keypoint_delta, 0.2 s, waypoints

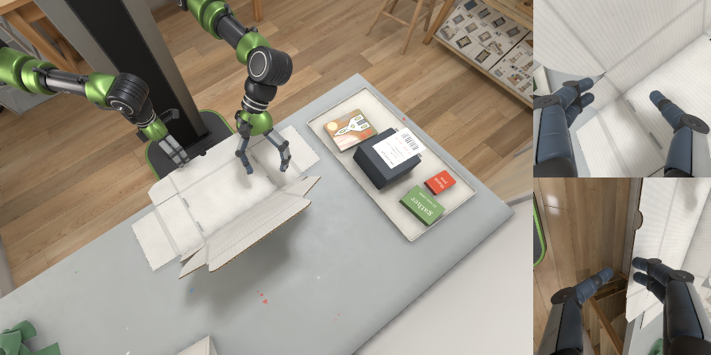R -304 708 357, 42 79 -44, 59 -61 -53, 27, tips 0 -21 144, 12 22 146, -12 23 146. L -38 616 283, 21 68 -70, -94 35 6, 78, tips 0 48 146, 12 -47 146, -12 -47 146. Base. Camera 1497, -6 92 38, 100 6 0

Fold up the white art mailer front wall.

R499501500497505505506495495t500495502i500503501m500503501 L462512469506519520519552579t500502500i500498500m500498500 B500500500
